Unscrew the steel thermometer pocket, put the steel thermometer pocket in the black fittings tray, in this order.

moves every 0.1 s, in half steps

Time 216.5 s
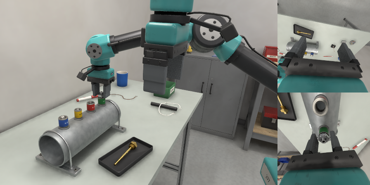C521 R469581452500600500407500536037 L519533351500600500456500410094

R500500500500586500500
R500500500500558500500
hold
R499500498500504500500
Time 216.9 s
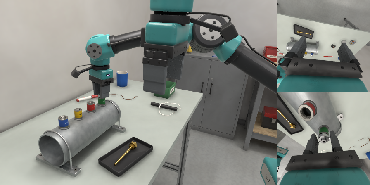C521 R469581452500600500431500572037 L519533351500600500456500410094

R500500500500500500486
hold
hold
R500500500500500500493
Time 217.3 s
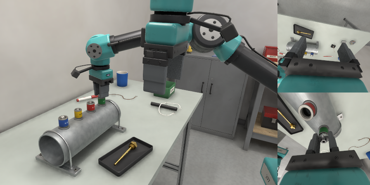C521 R469581452500600500431500572027 L519533351500600500456500410094

hold
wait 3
R500500500500456500500
R500500500500412500500
R500500500500398500500
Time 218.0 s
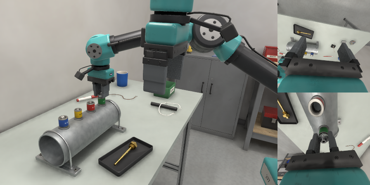C521 R469581452500600500407500538027 L519533351500600500456500410094

R500500500498394501500
R500500500498394501500
R500500500498396501500
R500500500498398501500
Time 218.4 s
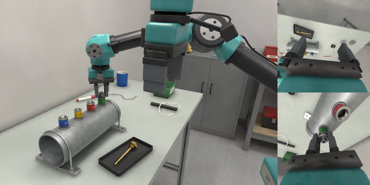C521 R469581452500600500409500459027 L519533351500600500456500410094

R500500500498398501500
R500500500498396501500
R500500500498396501500
R500500500500396500500
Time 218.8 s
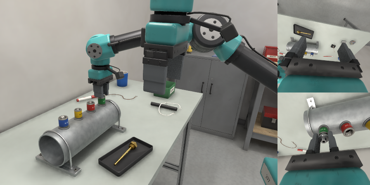C521 R469581452500600500465500406027 L519533351500600500456500410094

R500500500500396500500
R500500500498394501500
R500500500498396501500
R500500500498396501500
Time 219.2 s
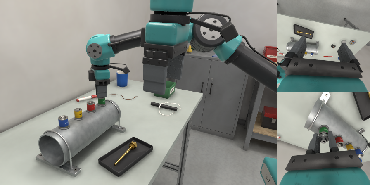C521 R469581452500600500542500409027 L519533351500600500456500410094

R500500500500396500500
R500500500500394500500
R500500500499394498500
R500500500499396498500
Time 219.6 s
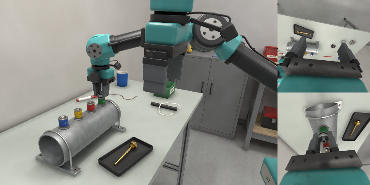C521 R469581452500600500595500467027 L519533351500600500456500410094

R500500500498398501500
R500500500498396501500
R500500500500394500500
R500500500500396500500
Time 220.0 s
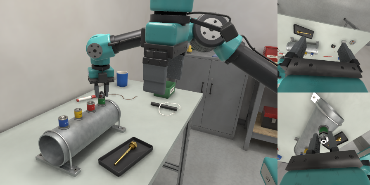C521 R469581452500600500590500545027 L519533351500600500456500410094

R500500500499394498500
R500500500499398498500
R500500500498406501500
R500500500498418501511
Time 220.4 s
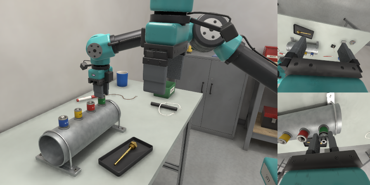C521 R469581452500600500536500593027 L519533351500600500456500410094

R500500500500448500500
R500500500500480500500
hold
R500500500498504501500
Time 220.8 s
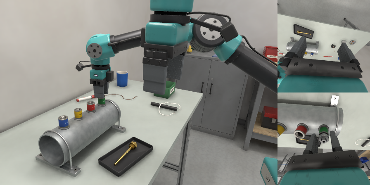C521 R469581451500600500521500598038 L519533351500600500456500410094

R500500500500538500500
R500500500500578500500
R499500498500598500500
R500500500500604500500
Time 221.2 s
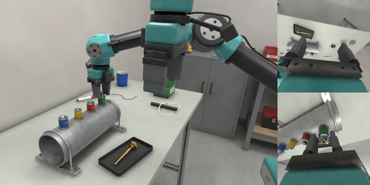C521 R469581451500600500571500570038 L519533351500600500456500410094

R500500500502604499500
R500500500502606499500
R500500500500604500500
R500500500500604500500
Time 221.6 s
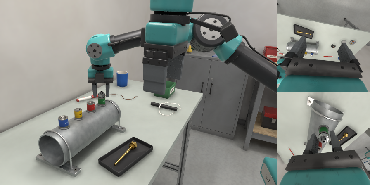C521 R469581451500600500600500507038 L519533351500600500456500410094

R500500500500604500500
R500500500500602500500
R500500500500602500500
R500500500500604500500
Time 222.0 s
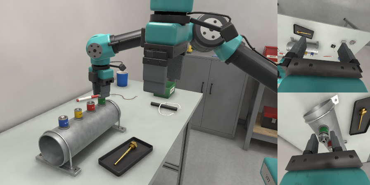C521 R469581451500600500575500434038 L519533351500600500456500410094

R500500500500604500500
R500500500500604500500
R500500500499604498500
R500500500499604498500
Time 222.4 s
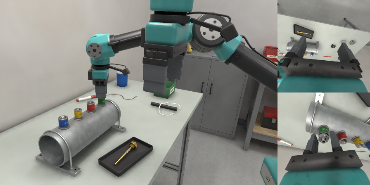C521 R469581451500600500496500400038 L519533351500600500456500410094

R500500500502606499500
R500500500502606499500
R500500500500604500500
R500500500500604500500
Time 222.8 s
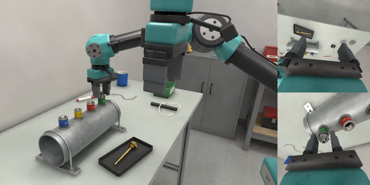C521 R469581451500600500425500434038 L519533351500600500456500410094

R500500500500604500500
R498500501500602500500
R500500500502604499500
R500500500502606499500
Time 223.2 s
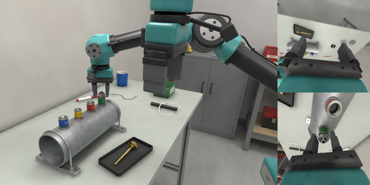C521 R469581451500600500400500507038 L519533351500600500456500410094

R500500500500606500500
R500500500500596500500
R500500500500582500500
R500500500500558500500
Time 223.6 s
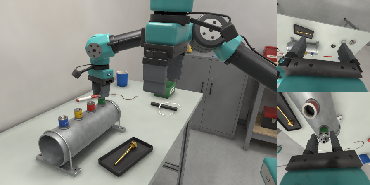C521 R469581452500600500427500568038 L519533351500600500456500410094

R500500500500526500500
hold
R500500500500498500485
hold
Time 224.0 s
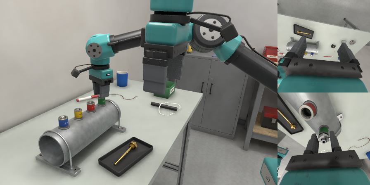C521 R469581451500600500431500572030 L519533351500600500456500410094

hold
hold
hold
hold
R500500500500456500494
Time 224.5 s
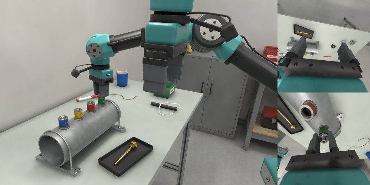C521 R469581452500600500428500569027 L519533351500600500456500410094

R500500500500412500500
R500500500500396500500
R500500500500396500500
R500500500500396500500
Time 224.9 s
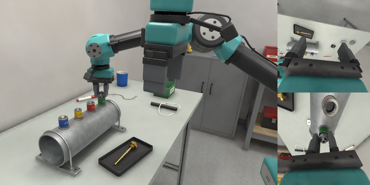C521 R469581452500600500400500498027 L519533351500600500456500410094

R500500500498396501500
R500500500498394501500
R500500500498396501500
R500500500498396501500
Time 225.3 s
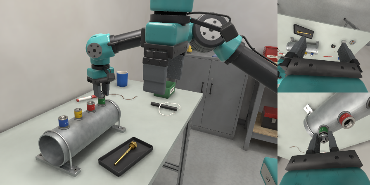C521 R469581452500600500431500427027 L519533351500600500456500410094

R500500500498396501500
R500500500498396501500
R500500500498394501500
R500500500498394501500
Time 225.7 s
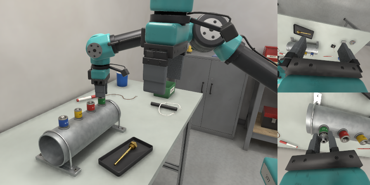C521 R469581452500600500504500400027 L519533351500600500456500410094

R500500500498394501500
R500500500498396501500
R500500500498398501500
R500500500500396500500
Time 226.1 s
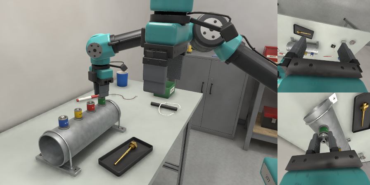C521 R469581452500600500574500433027 L519533351500600500456500410094

R500500500500396500500
R500500500499396498500
R500500500499394498500
R500500500498396501500
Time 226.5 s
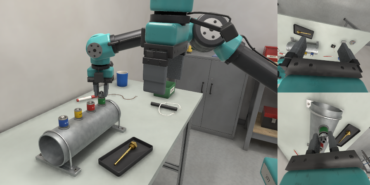C521 R469581452500600500600500506027 L519533351500600500456500410094

R500500500498396501500
R500500500500394500500
R500500500500396500500
R500500500499396498500
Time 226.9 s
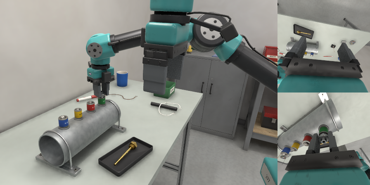C521 R469581452500600500566500575027 L519533351500600500456500410094

R500500500499406498500
R500500500498418501511
R500500500498450501500
R500500500500482500500
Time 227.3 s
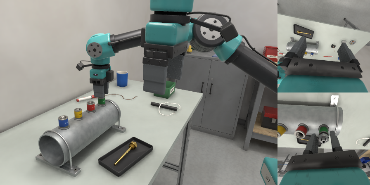C521 R469581452500600500522500598038 L519533351500600500456500410094

hold
R500500500500502500500
R500500500500536500500
R500500500500578500500
